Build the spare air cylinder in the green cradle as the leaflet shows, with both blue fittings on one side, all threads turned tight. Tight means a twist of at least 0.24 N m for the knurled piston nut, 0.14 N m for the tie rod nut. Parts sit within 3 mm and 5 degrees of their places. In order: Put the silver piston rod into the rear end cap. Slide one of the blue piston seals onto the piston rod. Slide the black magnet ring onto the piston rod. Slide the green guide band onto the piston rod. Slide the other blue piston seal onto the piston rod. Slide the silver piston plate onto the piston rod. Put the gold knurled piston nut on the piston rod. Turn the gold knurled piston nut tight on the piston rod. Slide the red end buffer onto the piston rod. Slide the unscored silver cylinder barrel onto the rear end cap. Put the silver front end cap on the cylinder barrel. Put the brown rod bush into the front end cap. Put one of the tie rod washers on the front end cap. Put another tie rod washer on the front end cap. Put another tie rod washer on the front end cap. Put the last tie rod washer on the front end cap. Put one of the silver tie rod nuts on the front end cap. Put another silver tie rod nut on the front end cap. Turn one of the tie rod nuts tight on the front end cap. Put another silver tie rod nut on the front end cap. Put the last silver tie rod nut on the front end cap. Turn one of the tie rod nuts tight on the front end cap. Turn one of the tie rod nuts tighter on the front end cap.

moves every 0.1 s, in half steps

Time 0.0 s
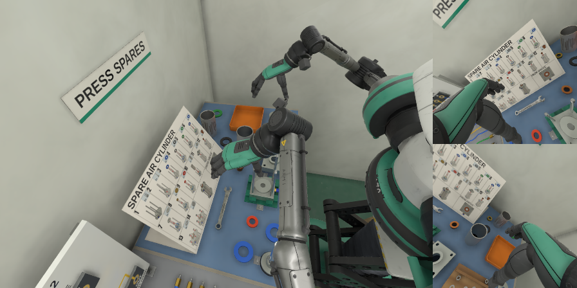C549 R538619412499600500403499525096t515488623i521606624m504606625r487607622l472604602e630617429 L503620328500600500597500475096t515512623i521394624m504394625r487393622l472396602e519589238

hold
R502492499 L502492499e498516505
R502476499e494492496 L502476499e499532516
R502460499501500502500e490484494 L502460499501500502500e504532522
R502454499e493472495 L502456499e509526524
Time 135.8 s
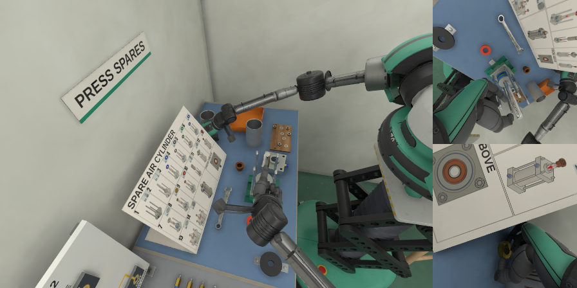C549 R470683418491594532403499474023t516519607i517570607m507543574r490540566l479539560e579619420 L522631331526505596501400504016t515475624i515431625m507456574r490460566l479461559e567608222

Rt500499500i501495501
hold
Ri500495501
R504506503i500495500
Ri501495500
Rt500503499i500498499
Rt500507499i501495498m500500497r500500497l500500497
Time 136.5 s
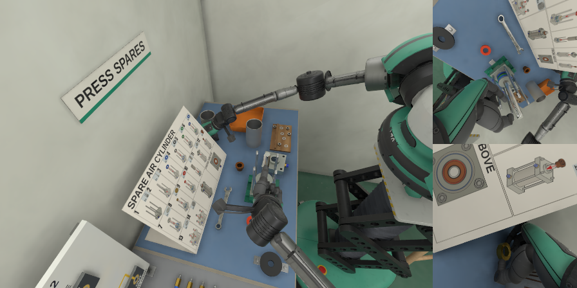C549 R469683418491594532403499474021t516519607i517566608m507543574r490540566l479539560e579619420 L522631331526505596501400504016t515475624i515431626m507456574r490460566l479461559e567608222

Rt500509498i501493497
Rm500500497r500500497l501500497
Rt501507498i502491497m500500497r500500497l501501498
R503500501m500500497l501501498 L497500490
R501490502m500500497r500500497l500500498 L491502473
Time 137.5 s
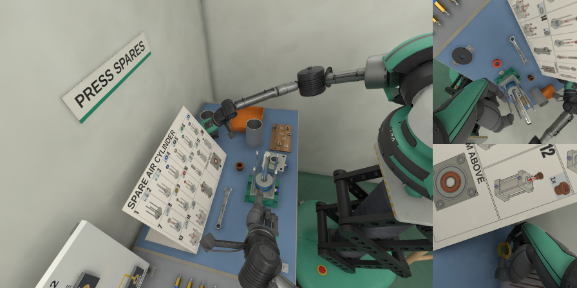C549 R471677417491594532403500474018t517522606i517568608m507544564r490541558l478541552e580616424 L515633311526505596501400504016t515475624i515431626m507456574r490460566l479461559e574601217

R522468500t499503499i501492497m500501499l500501499 L467504407
R526464498t500504499i502491497m500501499r500501499 L471504410
R533460499t500505498i502491496r500501499 L471504411
R540456500t500506497i502490496 L476504425
R543456501l500500499 L482504446
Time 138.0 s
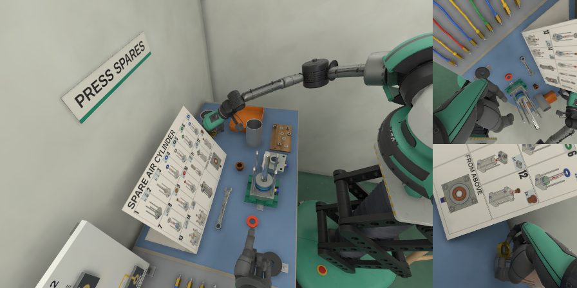C549 R478669417491594532403500474019t517523607i518567608m507545563r490542556l478542552e587614434 L507634288526505596501400504016t515475624i515431626m507456574r490460566l479461559e576598215

R545456500
R547452496i501490496r499501499 L505498515
R553448494e532478538 L517496547
R556442492e534474537 L525494572
R553446494 L530494588
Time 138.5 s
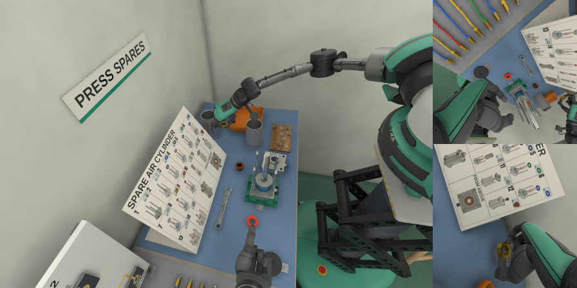C549 R493654415491594532403500475019t517523607i517567608m507545563r489543556l478542551e596609444 L509634293526505596501400504016t515475624i515431626m507456574r490460566l479461559e576598215

R542456495 L531494594
R530468485 L531496594
R521476470500504500500 L531494594e481514512
R521476449502506499500 L532494591
R529470428501508497500 L530494588
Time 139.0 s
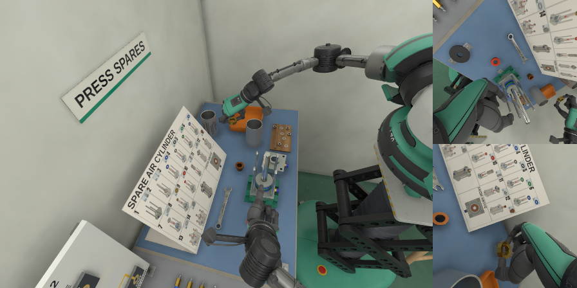C549 R501646408492594532403500477019t517523607i517567608m507545563r489543556l478542551e598607447 L518632318526505596501400504016t515475624i515431626m507456574r490460566l479461559e572603218

R534464416499510498500 L526496574
R538462410500510500500e465492475 L521496555
R539462409500510500500e457488468 L512496532
R538460410500512500500e451486460 L504498512
R538462410499512498500
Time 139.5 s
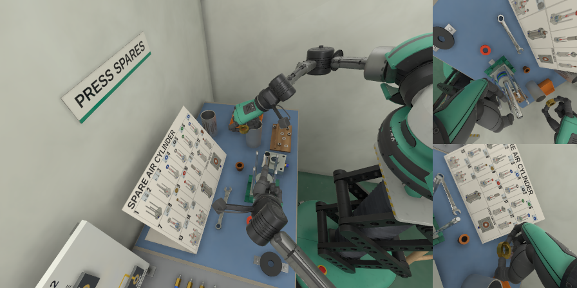C549 R511636384495594533401499487019t517523607i517567608m507545563r489543556l478542551e588605439 L522631331526505596501400504016t515475624i515431626m507456574r490460566l479461559e567607222

R537460408499510498500
R537462408501510497500 L502500499
R538462410502510499500
R537464412500510500500e453456436
R534466416499510498500t498505498e457428441
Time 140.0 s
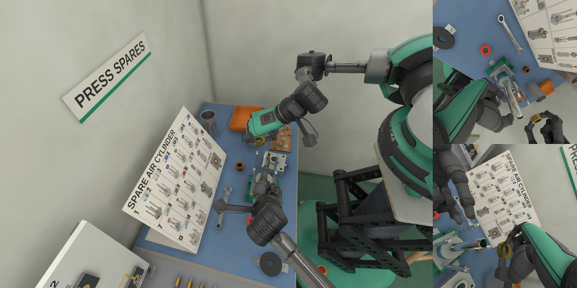C549 R521625359498594533400500497019t517523607i517567608m507545563r489543556l478542551e574600423 L522631331526505596501400504016t515475624i515431626m507456574r490460566l479461559e567607222

R528480435e471430456
R517506462500504500500e487456473
R506516486500502500500e496478493
Rt500504497i502491496
Rt500503498i502492497
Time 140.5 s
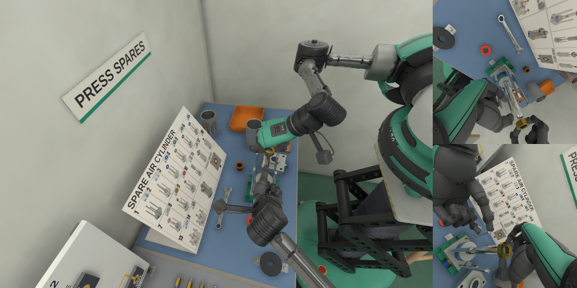C549 R525625349500594534400500500018t516523607i517567608m507545563r489543556l478542551e570589416 L522631331526505596501400504016t515475624i515431626m507456574r490460566l479461559e567607222

Rt499501499i501494498
Rm500500501r500500501l501500501
Ri501494497
Rr500499502l501499502
R500500500
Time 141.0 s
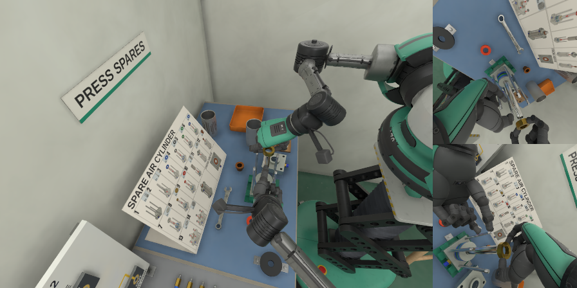C549 R525625350500594533400500500019t516522607i518567608m507545564r490543557l478542552e570589416 L522631331526505596501400504016t515475624i515431626m507456574r490460566l479461559e567607222

hold
hold
hold
R498506501498500501500
R496512502495500503500
R496514502t500502498i500494498m500499501
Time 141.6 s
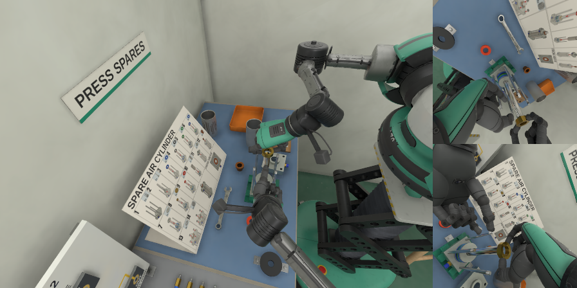C549 R524627350499595531400499500019t516522607i518567608m507545564r490542558l478541553e570590417 L522631331526505596501400504016t515475624i515431626m507456574r490460566l479461559e567607222

R497512499
R497514499497500499500
R500516500 L502498499
R501520502
R500520500
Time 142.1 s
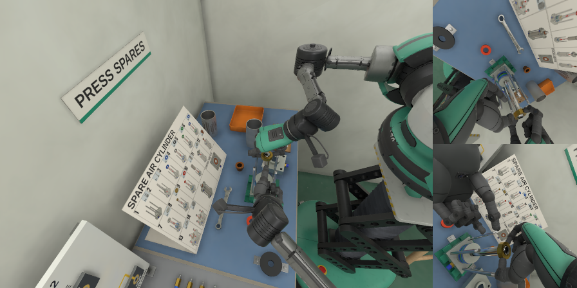C549 R524632350499595530400499500019t516522607i517567608m507544565r490542558l478541553e571593418 L522631331526505596501400504016t515475624i515431626m507456574r490460566l479461559e567607222

R500514500
hold
hold
hold
hold
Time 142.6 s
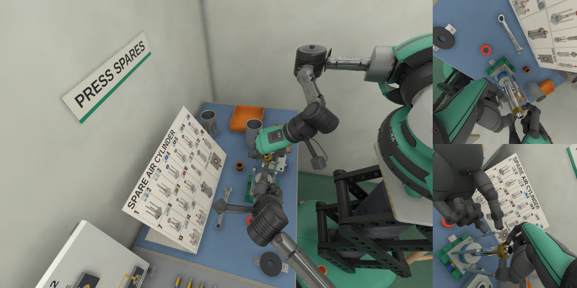C549 R524633350499595530400499500019t516522607i517567608m507544565r490542558l478541553e571594418 L522631331526505596501400504016t515475624i515431626m507456574r490460566l479461559e567607222

R499498503
hold
hold
hold
L504502512
L507504523498500501500
